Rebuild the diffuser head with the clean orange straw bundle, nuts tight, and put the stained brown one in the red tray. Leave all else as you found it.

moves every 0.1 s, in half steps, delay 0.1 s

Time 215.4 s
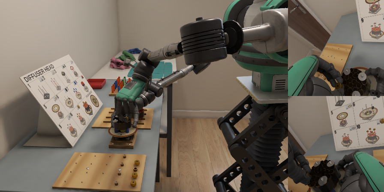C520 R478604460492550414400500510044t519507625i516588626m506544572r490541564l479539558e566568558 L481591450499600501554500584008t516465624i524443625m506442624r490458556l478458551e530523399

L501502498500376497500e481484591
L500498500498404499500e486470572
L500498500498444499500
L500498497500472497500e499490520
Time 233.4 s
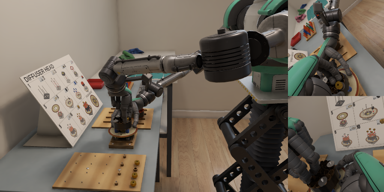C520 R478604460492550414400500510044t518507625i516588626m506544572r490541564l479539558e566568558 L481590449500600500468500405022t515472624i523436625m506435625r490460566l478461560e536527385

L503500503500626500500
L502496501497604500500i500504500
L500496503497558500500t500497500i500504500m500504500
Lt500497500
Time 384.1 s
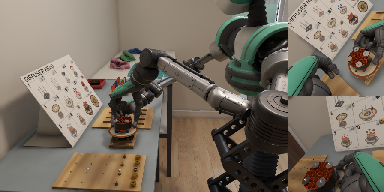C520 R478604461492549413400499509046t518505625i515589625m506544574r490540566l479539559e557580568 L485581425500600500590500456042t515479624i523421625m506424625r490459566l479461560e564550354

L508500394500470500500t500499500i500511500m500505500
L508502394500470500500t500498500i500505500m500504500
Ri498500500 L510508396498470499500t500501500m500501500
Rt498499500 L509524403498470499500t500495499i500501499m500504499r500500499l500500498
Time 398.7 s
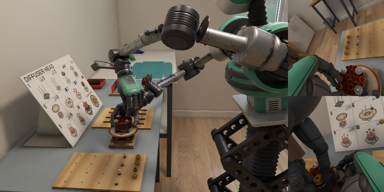C520 R478604461491549413400499509047t518504624i515588625m506544574r490540566l479539559e557579569 L483591460500600499450501587013t514468625i523439625m506441625r490460566l479461559e524515426

Rt499501501 L497496497502488501500t502485495i499505498m499505497l501500497
Lr500500497
Li499504499r500500497l501499497
Lm500504499r500500497
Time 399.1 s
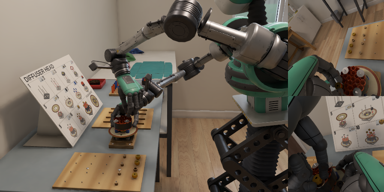C520 R478604461491549413400499509046t518505624i515588625m506544574r490540566l479539559e557579569 L483591460499600500442500581008t514465623i523441624m506442624r490460562l479461556e527510432

L501500498500512497500r500500497l500500498
Ri497499499 L501500496500554497500r500500497l500500498e495500469
L501500496500600497500l500500498e489506433
L500500497501622498500m500503499r500499497l500499498e492502417
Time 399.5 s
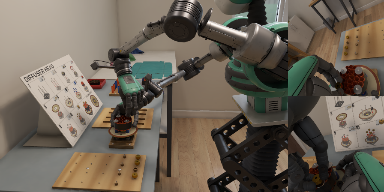C520 R478604461492549413400499509046t519505624i515589625m506544574r490540566l479539559e557579569 L483591460501600500473501596008t515465624i523441625m506443624r491460559l479460553e526510426

Ri498499500 L498500499501628498500t501487496m500502499e495506410
L498498499502628501500l500499499
Rt498500500 L497498497502628501500t500487496r499499499l500499499
L497498497502628501500
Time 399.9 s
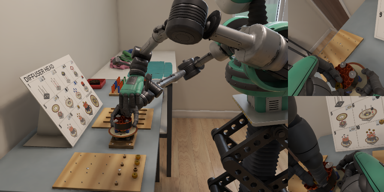C520 R478604461492549413400499509046t519506625i515589625m506544574r490540566l479539559e557579568 L483591460501600500558500582008t515465624i523441625m506443624r490459557l479459551e527508408

L498498499500628500500e534486398
L498498499500628500500r500498499
L498498499502626501500e541530380
Ri498498501 L498498499503620500500i499505498
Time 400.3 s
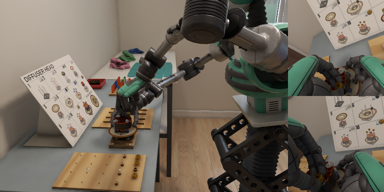C520 R478604461492549413400499509046t519506625i515589625m506544574r490540566l479539559e557580569 L483591460501600499599499517008t515465624i523441625m506443624r490458556l478459551e532507393

Rt497499500 L498498499502614501500
L500498500502600501500
Rt497499499i499499500 L499498502503586503500e520514467
L496496502503578503500t499490497e509526476
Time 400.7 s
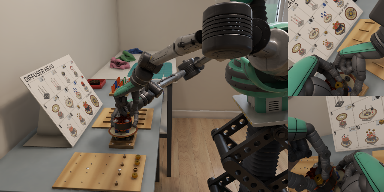C520 R478604461491549413400499509046t518505625i514588626m506544574r490540566l479539559e557579569 L483591459502600499584498446008t515464623i523440625m506442624r490457556l478459551e539513376

L496496502503576503500e500562472
Rt498499500 L497498503503576500500e495588475
L499498502503578500500t500488496i499506498e488586493
Ri499499499 L499500502502584501500e480582512
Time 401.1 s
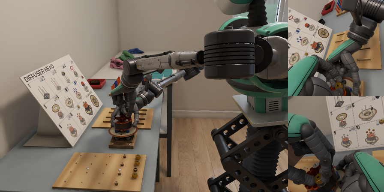C520 R478604461491549413400499509046t518505624i515589626m506544574r490540566l479539559e557579569 L483591459501600499544499410008t514464624i523441624m506442624r490457556l478459551e540524371

Ri499500499 L499500502500598500500
L500502503500612500500
L499500504500622500500
L499500504500626500500
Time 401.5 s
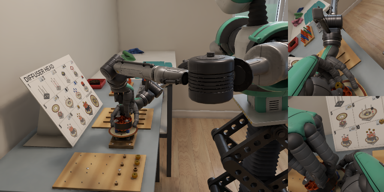C520 R478604461492549413400499509047t518505624i515589625m506544574r490540566l479539559e557579568 L482591459500600500463500407008t514464624i523441624m506442624r490457556l478459551e531539382

L500500503500628500500e446500617
Rt498500500 L500500503500614500500t501492498i500504499
L500498503497568500500t500498500i500501500m500501500e479486569
L502498501497512500500t500501500i500499500m500499500
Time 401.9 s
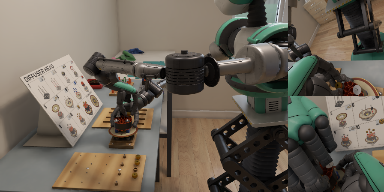C520 R478604461492549413400499509047t518504624i516589625m506544574r490540566l479539559e557580569 L482591460500600501411501455008t514465624i524441625m506442624r490457556l478459551e523539401

L501500498497450500500t500501500i499498500m500498500
Rt498501501 L501500496497406500500t500501500i500498500m500497500e529498412
Ri498500501 L498498496497384500500t500501499i500497500m500497500
L500498497500378500500t500502499m500497500e553484393
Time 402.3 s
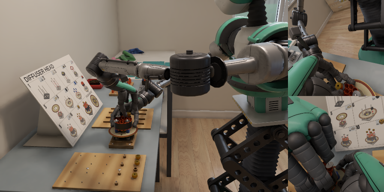C520 R478604461492549413400499509046t518505625i515589625m506544574r490540566l479539559e557579569 L482591460500600499446499416013t514467624i523438625m506439624r490457556l478459551e528538388

Rt498501500 L501500498502376501500t500503500i500499500r500501501l500501501
L501498498502380501500m500498500r500500503l500501504e554460423
L500498500502396501500t501502501i500499501m500498501r500501504l500501503
Rt498499499 L500496500502410501500t501502500r500501503l501502504
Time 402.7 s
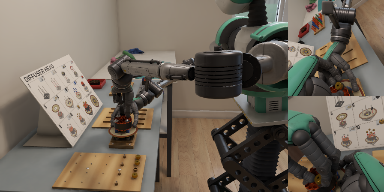C520 R478604461492549413400499509046t518506625i515589626m506544574r490540566l479539559e557579569 L482591459500600499517499402018t514470624i523437625m506437624r490457558l478460553e536533374

Ri498499499 L500500500500418500500t501501500r500503504l501501504
L500498500500420500500i500499500m500499500r500502504l501501504e508458499
L500500500500420500500r500500502l500500503
L500498500500420500500r500500502e491470516
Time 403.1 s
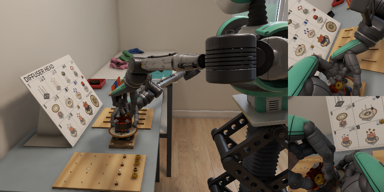C520 R478604461492549413400499509047t518505624i515589625m506544574r490540566l479539559e557579568 L482591459501600499569499428020t515471624i523436625m506436625r490460563l479461558e541526370

L500502500500410500500r500500502l500500502
L499500502499398502500
L499498502499388502500r500500502e454480573
L499500502498380499500
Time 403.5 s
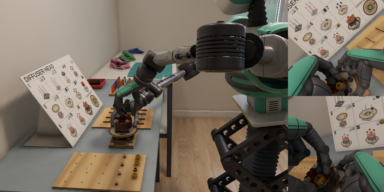C520 R478604461492549413400499509047t518505624i515589625m506544574r490540566l479539559e557579569 L483591459500600500600500496021t515471624i523435625m506435625r490460565l479461560e534520380

L499498502497376500500e448494602
L502502501497374500500e454504605
Rt498500501 L502502501497374500500
L502502501498374499500e472508602
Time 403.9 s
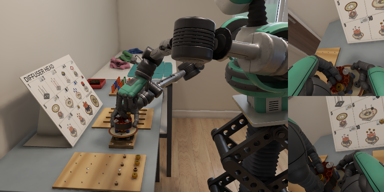C520 R478604461492549413400499509047t518505624i515589625m506544574r490540566l479539559e557579568 L482591459499600500566500575021t515471624i523435625m506435625r490460566l479461560e525521400

L502502501500374497500e485486602
Rt498500500 L502500501498374499500e494482594
L503498503498390499500t500496500i500505500m501504500e495500571
L502498501501420498500
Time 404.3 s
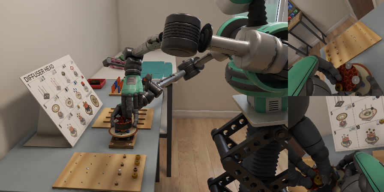C520 R478604461492549413400499509046t518505625i515589625m506544574r490540566l479539559e557579568 L483591460499600499487500599020t515470624i523436625m506436625r490460566l479461560e523519418

L502502501501444498500t500496500i500505500m500504500e498508524
L500500500500452497500t500501500i500502500e513460547
Re502498501 L501502498498452499500t501496499i500501499l500500499e526432574
L497496500500460503500t502491497i500503498m500502498r500500497l501500497e527442567
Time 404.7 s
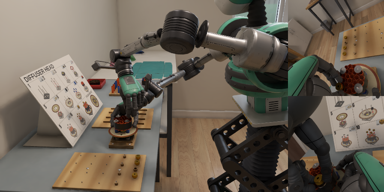C520 R478604461492549413400499509046t518505625i515589625m506544574r490540566l479539559e557579569 L483591460501600499451501587014t514469624i523441625m506440625r490460566l479461560e524513428

Rt498500499 L497496500502478501500t502486496i499505498m500505498
L498498499501492498500
Rt498499499 L498500496i499506498r500500497l501500497
L500500497t502489497i499507498m500503499
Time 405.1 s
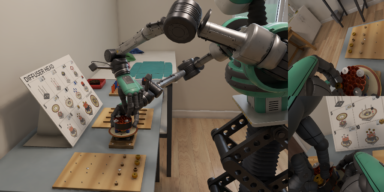C520 R478604461492549413400499509047t518504624i515589625m506544574r490540566l479539559e557579569 L483591460500600500442500581008t514465623i523442625m506442624r490460563l479461557e526511432

Ri498500500 L501500498500520500500r500500497
Rt498500500 L503500497500564500500m500503499r500500497l500500498e497492466
L500498497500604500500t502490497i499505499l500500498e491500433
Rt498501501 L498498496501622498500t502491498i499504499m500501500r500499497l500500498e492504417
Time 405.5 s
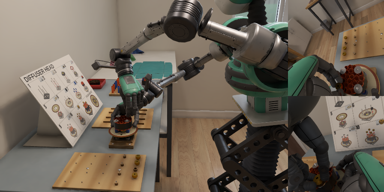C520 R478604461492549413400499509047t518504624i515589625m506544574r490540566l479539559e557579569 L483591460500600500478500597008t515466624i523442625m506443624r491460559l479461554e526510425

L498500496500626500500t501489497i499505499l500499498e497506411
L497498497500626500500t501488496i499505498m500502499
L497498497500626500500t501486496i499506498r499499499
L497498497500626500500l500499499e528478408
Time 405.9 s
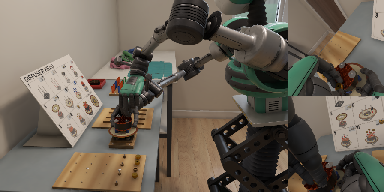C520 R478604461492549413400499509046t519505625i515589625m506544574r490540566l479539559e557579569 L483591460501600500562500578008t515466624i523442625m506443624r491459557l479460552e527508407

L498500496500626500500t501487496r499499499
L500500497503626500500r500499499l500499499
L500500497503624500500r500498499e541530386
L500500497503618500500
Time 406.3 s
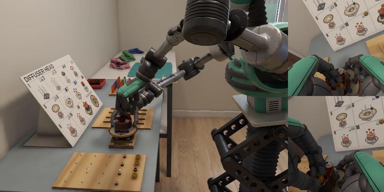C520 R478604461492549413400499509046t519505625i515589625m506544574r490540566l479539559e557579569 L483591459501600500600499501008t515465624i523442625m506443624r490458556l478459551e535509386

L498500499502610501500
Rt497500499 L498500499502596501500
Ri499500500 L497498500503582500500
Rt497499499 L497498500503574500500
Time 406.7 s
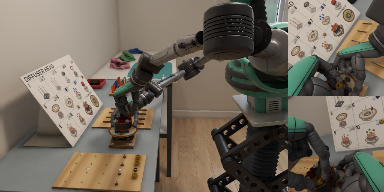C520 R478604461492549413400499509046t518505624i515589625m506544574r490540566l479539559e557579569 L483591459500600499582499442008t515465624i523441625m506443624r490457556l478459551e540513376

Re498500499 L496498502503574500500e498560477
L496500502503576500500e490584484
L497500500503578500500t500489496i499508497l500499500e485590496
Rt498500500 L499500502500586500500e477584515
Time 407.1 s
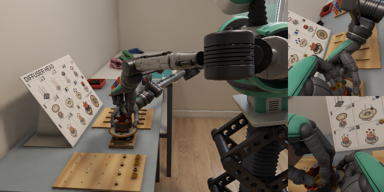C520 R478604461492549413400499509047t518505624i515589626m506544574r490540566l479539559e557579569 L483591459501600500541499409008t515465624i523441625m506443624r490457556l478459551e540524371

L499502502500600500500
L499502502500614500500
L497500503500622500500
Rt497501501 L500500503500626500500e443510608
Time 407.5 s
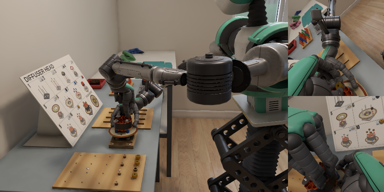C520 R478604461491549413400499509047t518505624i515589626m506544574r490540566l479539559e557579569 L482591459500600500459500409007t515465624i524442625m506443624r490457556l478458551e530539383

Rt498501501 L500500503500628500500e449494619
L500500503500608500500t500493498i499504498m500502499
Lt500499500i500501500m500501500
Ri498500499 L500500500497498500500t500501500i500499500m500499500e499490502
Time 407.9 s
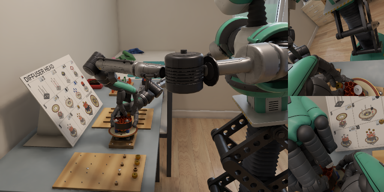C520 R478604461492549413400499509046t518505625i515589626m506544574r490540566l479539559e557579569 L483591460501600502410501456008t515466624i524442625m506443624r490457556l478458551e523539401

L500500497496440502500t500501500i500498500m500498500e515490445
L500500497497400500500t500501500i500497500m500497500
L498500496498382499500t500502499i500497500m500496500e546494392
L500500497500378500500t500502499i500497500
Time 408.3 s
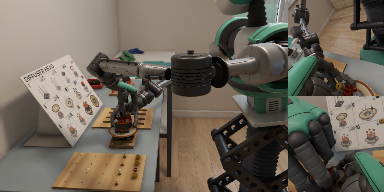C520 R478604461492549413400499509046t518505625i515589625m506544574r490540566l479539559e557579569 L482591460500600499450500414013t514468624i524439625m506440624r490457556l478458551e528538386

L500498497499378502500t500502500i500497500r500501501l500501501
Rt498500499i498499500 L500498500502382501500t500502501m500498501r500501502l501503503e552462429
Rt497500499 L500498500502398501500m500498501r500502506l500501504
Rt497499499 L500498500502412501500m500497501r500501504l501502504e529454472
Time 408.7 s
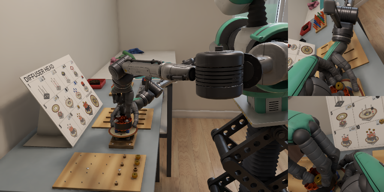C520 R478604461492549413400499509046t518505624i515589625m506544574r490540566l479539559e557579569 L482591459501600499529499404019t514470624i524436625m506437624r490458558l478460553e538531372

Ri498499501 L500498500502420501500t501501500r500501507l501501505
L500498500500420500500r500501505l501501504
Rt498500500 L502500501500420500500l500500504e499496502
L500500500500416500500l500500502
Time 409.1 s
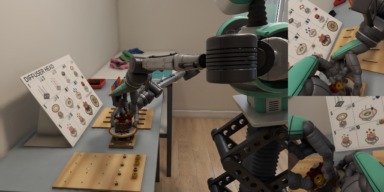C520 R478604461491549413400499509046t517505624i515589626m506544574r490540566l479539559e557579569 L483591459500600500576499435021t515471624i524436625m506435625r490460565l479461558e541526370

L498502499498406499500r500500501
Rt499500500 L497498500497394500500e461486553
L499500502497384500500
L499500502499376502500e444486597
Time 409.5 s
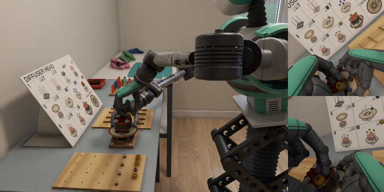C520 R478604461491549413400499509046t518505624i515589626m506544574r490540566l479539559e557579569 L483590459501600500600499502021t515471624i524436625m506435625r490460566l479461559e533525379

Ri498499499 L499504502497374500500
Rt498500501i498499499 L499500502497374500500
L502502501498374499500e464508605
L503502500497374497500e478472610
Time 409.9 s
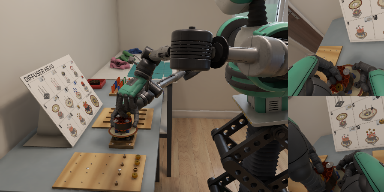C520 R478604461492549413400499509046t518505625i515589625m506544574r490540566l479539559e557579569 L483591459500600501561499579021t515471624i524436625m506435625r490460566l479461559e524526400

Rt498501500 L503500500497374497500e492444611
L502496501498374499500t500499500i499501500m500501500e497464597
L500498503500398500500t500495500i499504500m500504500
Rt498500500 L499500502500428500500
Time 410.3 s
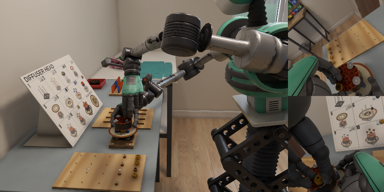C520 R478604461492549413400499509046t518505625i515589625m506544574r490540566l479539559e557579569 L483591460500600500482500598019t515470624i524437625m506436625r490460566l479461559e522520418

L500502500500448497500i500504500m500504500e504490532
Re501500498 L503502500500452497500t500501500i500502500m500502500e518444560
L500496500500452500500t500496499r500500499e528430576
Rt498500499 L496496499500464503500t501491497i500502499m500502499r500500497l500499498e525452558
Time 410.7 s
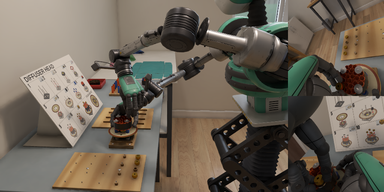C520 R478604461492549413400499509046t518505625i515589625m506544574r490540566l479539559e557579569 L484592460501600500448501586013t515469624i523441625m506440625r490460566l479461559e525512429

Lt502485495i499504498m500504497l501500497
Rt498499499 L500498497501496498500t502489496m500503498r500500497l501499497
Lt502490497m500503499r500500497l501499498
Ri499499500 Lt502489497i499504499r500500497l501500498
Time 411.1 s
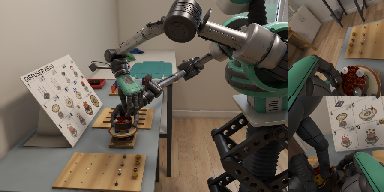C520 R478604461492549413400499509047t518504624i515589625m506544574r490540566l479539559e557579569 L483591460500600500442500581009t514465623i523441624m506441624r490460562l479460556e526510432

L501500496498532499500r500500497l500500498e499498483
Ri499500501 L501500496498580499500t502488497i500505499m500503499r500500497l500500498e493500452
Rt498500501 L501498496500614500500t502487496l500500498e491500427
L500498497501624498500r500499497l500499498e497496417
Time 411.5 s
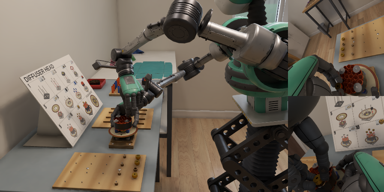C520 R478604461492549413400499509046t518505624i515588626m506544574r490540566l479539559e557579569 L483591460500600500484500599008t515465624i524442625m506442624r490460559l479460554e525510424

Rt498500501 L500498497501626498500l500499498e501500409
Rt498500500 L498498499500628500500
Ri498500499 L497498497502628501500r499499499l500499499
L497498497502628501500e530482402
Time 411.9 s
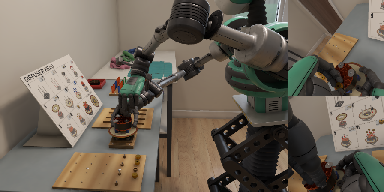C520 R478604461492549413400499509046t518505625i515589626m506544574r490540566l479539559e557579569 L483591460501600500567499575008t515465624i524442625m506443624r490459557l478459552e528508406

L498498496502628501500
Ri498500499 L500498497500628500500t500487496r500498499l500500499
L498498499502622501500e541536386
Rt497499500i498499500 L498498499502616501500i498507498m500503499
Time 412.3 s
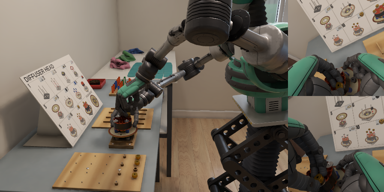C520 R478604461492549413400500509046t519505625i515589625m506544574r490540566l479539559e557579569 L483591459501600499600499496008t516464624i524441625m506442624r490457556l478458551e535510384

L498498499502608501500e537526429
Rt497499499i498499500 L498498499502594501500
L497496500503580503500
L496498502503576503500e505542475
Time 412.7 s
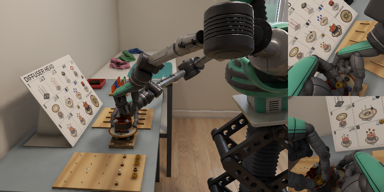C520 R478604461492549413400499509047t518505624i515589625m506544574r490540566l479539559e557579569 L483591459501600499576499435008t515464624i524440625m507442624r490457556l478458551e541514374

Re500504500 L497498503502576501500e497572476
L499498502503578500500e490588484
L499498502503578500500e486586498
Rt498501500 L499500502500590500500e473580522
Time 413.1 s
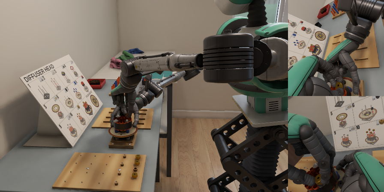C520 R478604461492549413400499509047t517504624i515589625m506544574r490540566l479539559e557579569 L483591459500600500531499405008t515464624i524441625m507442624r490457556l478458551e539530371

Rt498501501 L499500502500606500500
L499500502501618498500
L500500503503624500500e444516594
Rt498501500 L500500503502626501500
